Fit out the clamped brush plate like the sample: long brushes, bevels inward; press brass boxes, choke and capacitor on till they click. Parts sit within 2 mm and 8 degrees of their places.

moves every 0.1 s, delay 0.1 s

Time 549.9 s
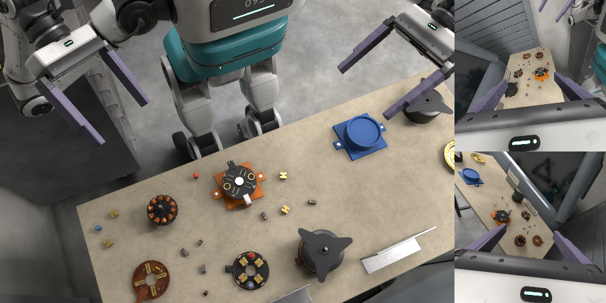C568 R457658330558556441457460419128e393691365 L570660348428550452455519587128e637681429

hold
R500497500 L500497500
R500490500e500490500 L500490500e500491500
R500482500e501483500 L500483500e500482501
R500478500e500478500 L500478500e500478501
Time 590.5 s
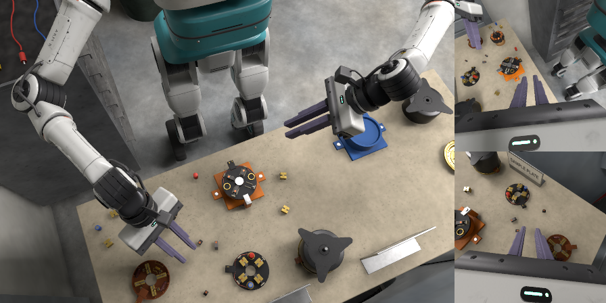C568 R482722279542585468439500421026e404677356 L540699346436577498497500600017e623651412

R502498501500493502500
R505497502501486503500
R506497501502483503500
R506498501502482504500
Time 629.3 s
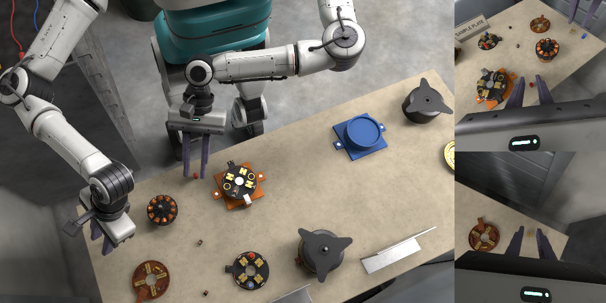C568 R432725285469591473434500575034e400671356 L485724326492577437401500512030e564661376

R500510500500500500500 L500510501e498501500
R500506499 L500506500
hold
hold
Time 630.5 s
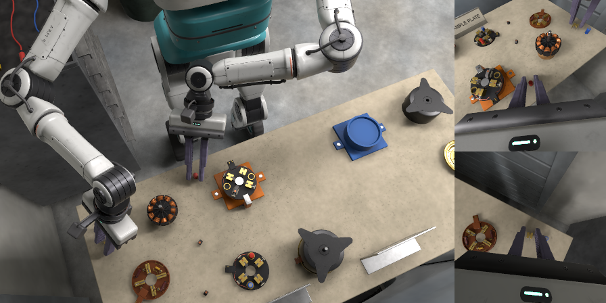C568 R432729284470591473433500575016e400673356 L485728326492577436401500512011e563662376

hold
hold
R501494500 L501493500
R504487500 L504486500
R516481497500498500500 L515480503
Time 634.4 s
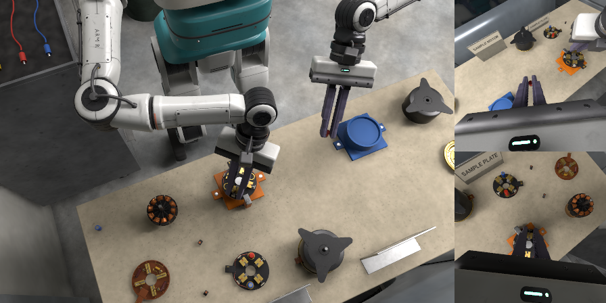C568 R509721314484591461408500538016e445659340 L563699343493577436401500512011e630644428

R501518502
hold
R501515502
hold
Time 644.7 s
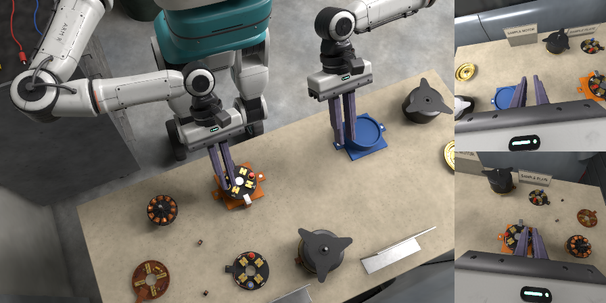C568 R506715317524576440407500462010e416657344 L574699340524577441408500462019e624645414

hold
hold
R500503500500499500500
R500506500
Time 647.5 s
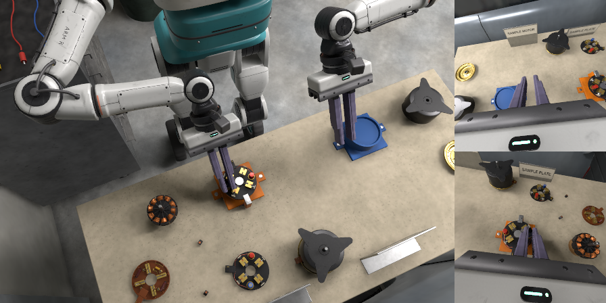C568 R506720317525577441408500461010e415660344 L574699339524577441408500462019e624645414

hold
hold
hold
hold
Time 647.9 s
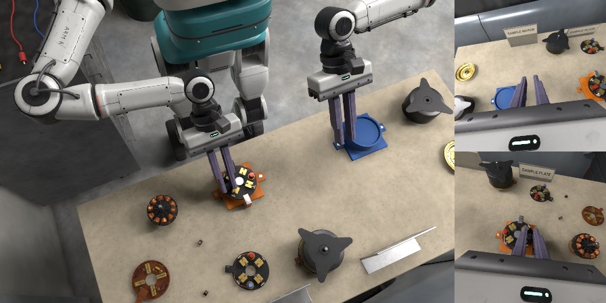C568 R506719317525576441408500461018e416660344 L574699340524577441408500462019e624645414

R499502500
hold
hold
hold
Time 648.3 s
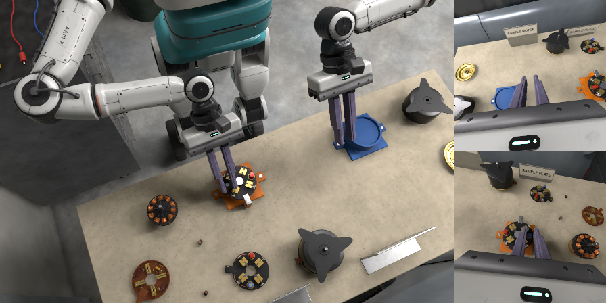C568 R506719317525576441408500461018e416660344 L574699340524577441408500462019e624645414

R500494501500500500540 L500500500500500500540
R499487502500500500540 L500500500500500500540
R497479505500500500540e499487499 L500500500500500500540
R495472511500500500540e498484499 L500500500500500500540
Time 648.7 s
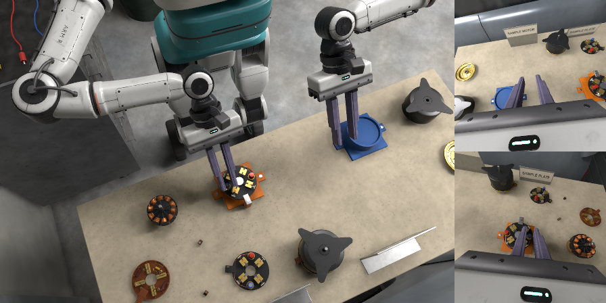C568 R506715318525577441408500461018e415659344 L574699340524577441408500462041e624645414

R492469519500500500540e497484500 L500500500500500500540
R489470526500500501540e496484499 L500500500500500500540
R488476530500500501540 L500500500500500500531
R488485529501501500540 L500500500
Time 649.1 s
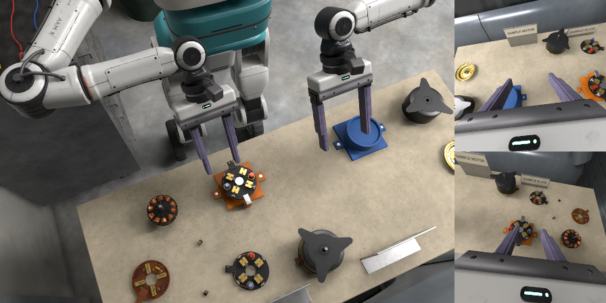C568 R502702327525576440408500461058e414651344 L574700340524577441408500462109e624645414

R493493517501501500540
R497499505500500501524
hold
R501500500500500500500
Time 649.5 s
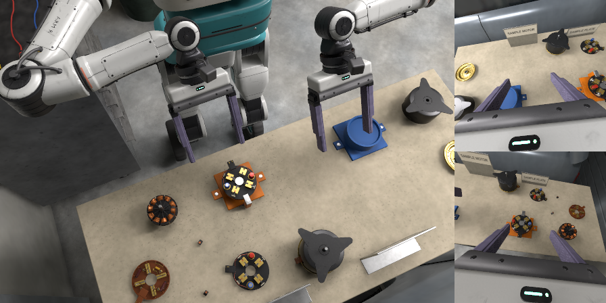C568 R499699333524577440408499461110e413650344 L574699339524577441408500462110e624645414

hold
hold
hold
hold
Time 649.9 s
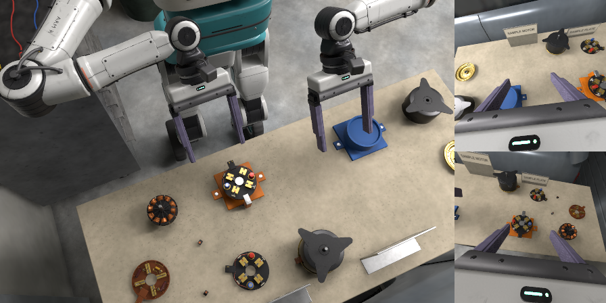C568 R499699333524577440408500462110e414650344 L574699340524577441408500462110e624645414

hold
hold
hold
hold
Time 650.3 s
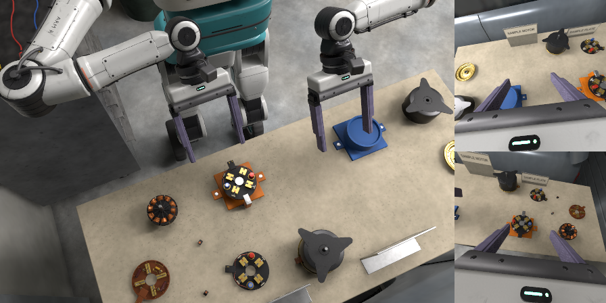C568 R499699333524577441408500462110e414650344 L574699340524577441408500462110e624645414

done
